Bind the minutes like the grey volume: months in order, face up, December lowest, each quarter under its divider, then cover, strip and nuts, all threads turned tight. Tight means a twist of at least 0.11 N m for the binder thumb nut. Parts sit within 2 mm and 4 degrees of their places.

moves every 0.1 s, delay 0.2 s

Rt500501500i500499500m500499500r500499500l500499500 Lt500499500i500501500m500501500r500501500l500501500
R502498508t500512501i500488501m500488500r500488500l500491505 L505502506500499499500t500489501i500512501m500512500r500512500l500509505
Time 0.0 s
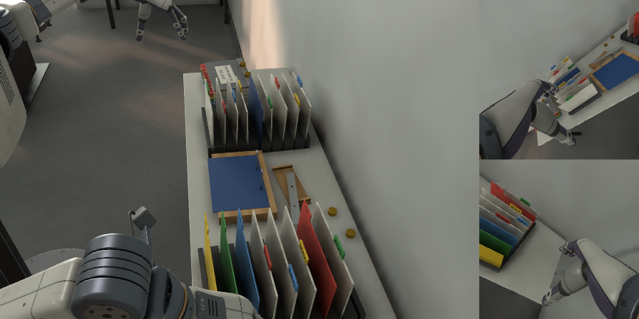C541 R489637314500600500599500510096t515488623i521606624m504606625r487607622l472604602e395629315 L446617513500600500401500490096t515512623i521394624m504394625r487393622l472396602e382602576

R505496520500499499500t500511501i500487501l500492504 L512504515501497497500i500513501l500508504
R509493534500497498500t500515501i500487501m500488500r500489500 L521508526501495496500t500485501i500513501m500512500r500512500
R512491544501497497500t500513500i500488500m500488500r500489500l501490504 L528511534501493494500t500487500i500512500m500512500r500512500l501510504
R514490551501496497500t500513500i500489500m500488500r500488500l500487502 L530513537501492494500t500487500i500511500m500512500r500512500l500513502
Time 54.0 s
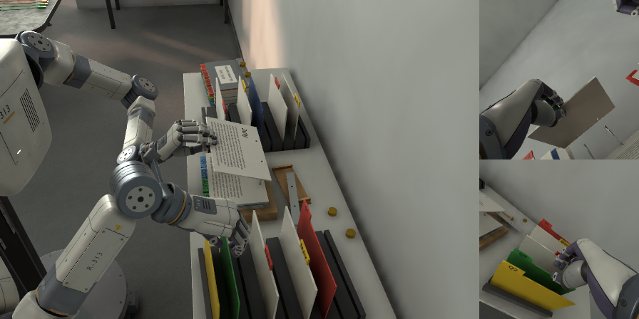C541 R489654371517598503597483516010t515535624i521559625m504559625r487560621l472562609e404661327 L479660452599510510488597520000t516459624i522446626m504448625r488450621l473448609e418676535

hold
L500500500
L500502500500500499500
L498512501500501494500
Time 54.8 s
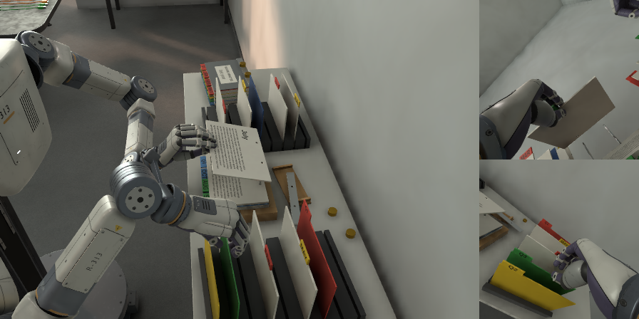C541 R489654371517598503597482516010t515535624i521559625m504559625r487560621l472562609e404661327 L479664452600502509496598520000t516459624i522446626m504448625r488450621l473448609e416678535

R500501500 L499510500500501496500
R503509501 L500506500
R505519501 L500506500t500464480i497523488
R504526501 L500507501500500501500
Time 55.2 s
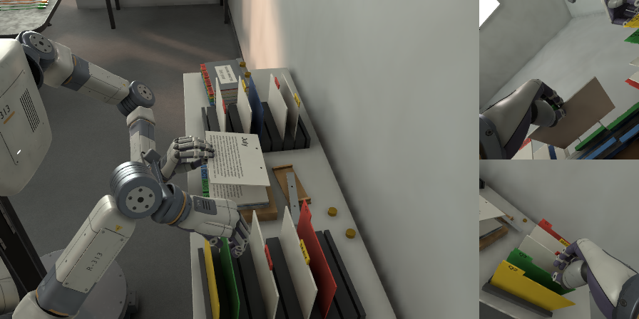C541 R489654371517598503597482516010t515535624i521559625m504559625r487560621l472562609e404662327 L478671452599490507509598518000t516459624i522446626m504448625r488450621l473448609e415681533

R502525500 L500507501
R500521500 L500507500500500501500
R500516500t500504500i500496500m500496500r500496500l500495500 L501507499500500501500
R499509500 L501507499500500502500e502500498
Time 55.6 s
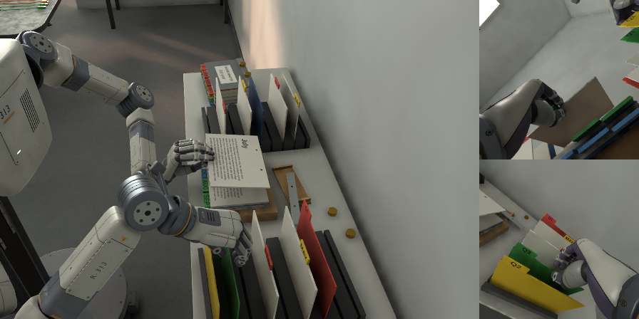C541 R490662371517598503597483516010t515535624i521559625m504559625r487560621l472562609e402665327 L477674453599491507508598518000t516459624i522446626m504448625r488450621l473448609e414681533

R498503499t500504500i500496500m500496500r500496500l500495500 L501507500500500502500
R498500499t500504500i500495500m500496500r500496500l500495500 L501504501
Rt500504500m500496500r500496500l500496500
Rt500499500m500498500r500494500l500496500
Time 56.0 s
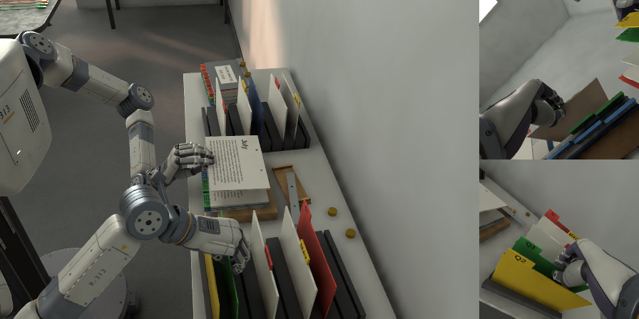C541 R490667371517598503597482516003t515538624i521556625m504556625r487557621l472557609e399667327 L477677452599492507506598518000t516460624i522446626m504448625r488450621l473448609e414682532

Rt501514494i500494497m500498498l500497500
Rt504529485i499487493m500494496r501496499
Rt506539477i499482490m500491494r501495498
Rt505536479r501493497 L501501500499500501500t499472486i498517492m500504498r501504498
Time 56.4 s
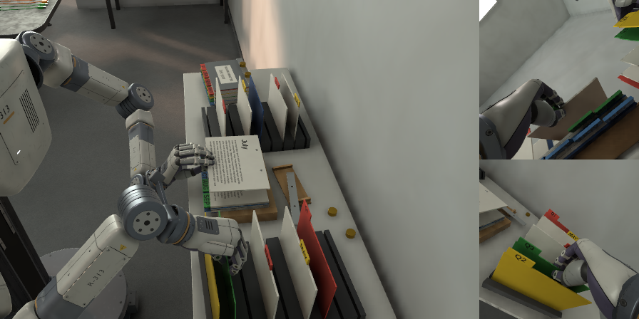C541 R489667371517598503597482516000t515539624i521552625m504553625r487553622l472552609e399667327 L477677452600493507506598519000t516460624i522446626m504448625r488450621l473448609e414682533

Rt505535480m501491495r501493497 L501505500499500503500t499490497i499506498m500501500r500502499
L502508500499500504500t500501500i500499500m500499500r500499500l500499500
Rr502492497 L502506500500500503500t500503500i500496500m500497500r500497500l500496500
L501503500t500504500i500494500m500494500r500495500l500494500
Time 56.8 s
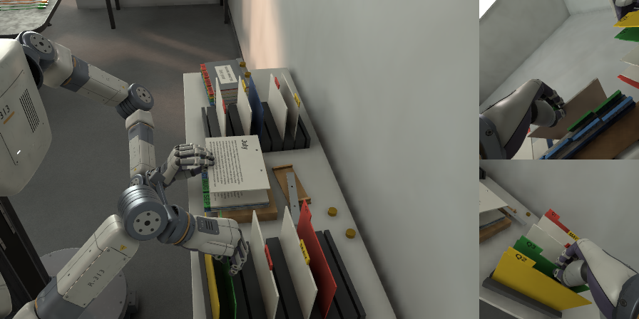C541 R489667371517598503597483516000t515542623i519553624m503553624r487553622l472552609e399667327 L477678452600494507504598518000t516461624i522446626m504448625r488450621l473448609e414682532

Lt499506499i500493499m500492500r500491500l500492500
R500498500 L498501500t499506500i499495500r500491500l500493500
R500490500 L492503499i499498500l499494500
R500479501 L484504498t499502500
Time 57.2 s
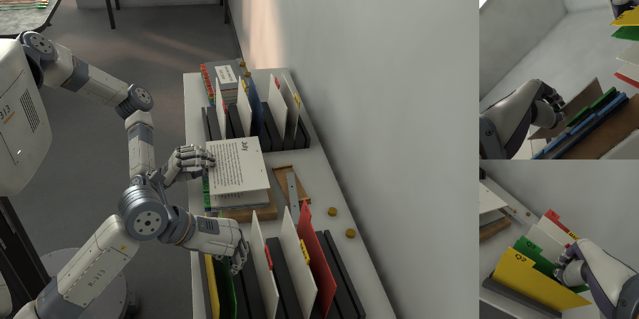C541 R489667371517598503597483516000t515541623i519553624m504553624r487553622l472552609e399667326 L478680452600497507502598518009t516466624i522441625m504442625r488445621l473443609e413682532

R499466504500500500500 L472503497
R497456509500499499500 L465497496500500501500t500499500
R493450518500497498500 L471481498498499507500t500498500e494501506
R490450527499495497500t504533481i501478490m500493497 L486465502497498512500t500499500r499501501l500501500e501494509
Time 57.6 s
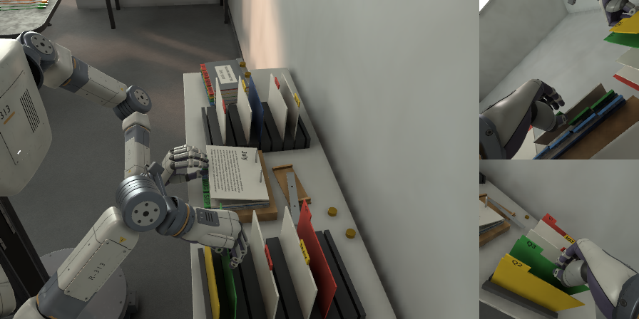C541 R489659371517598503597483516000t515542623i519553624m504553624r487553623l472552609e402664327 L472681452600497507502598518017t515471624i521439625m504439625r488439621l473437609e411684533

R488453533499493496500 L508457508496498515500t501491498i500505499m500502500e507488510
R488454536499492495500 L525456513496498516500t500496500i500502500e512483511
R490458540500493492500i500477488r500498499 L534458518496498516500t501489497i500505498m500502499r500501500e515478512
R492466544500494490500 L536462522496498516500t500502500i500499500m499500500e515476514
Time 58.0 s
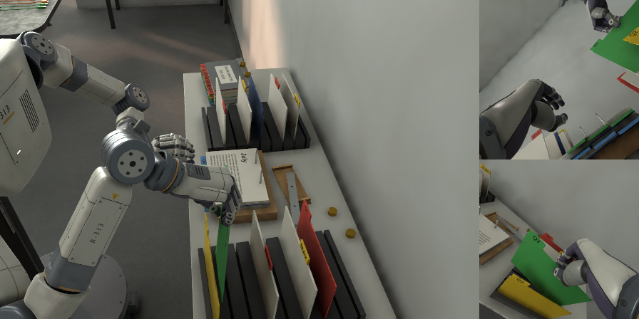C541 R486640381521598503595479523000t516543623i519555625m504552624r488548621l472552609e413656331 L465670453599512509487598515014t515468624i521440625m504439625r487439622l472437609e410683536

R496480547501496485500 L537465528496498517500t500502501m500500501e513473517
R501494547502498482500 L536470533496498517500m500500501e510470521
R505505546503500480500t502533481i498478489r501496498 L536474539496497518500i500499501
R507510544504501479500 L535479541496497518500
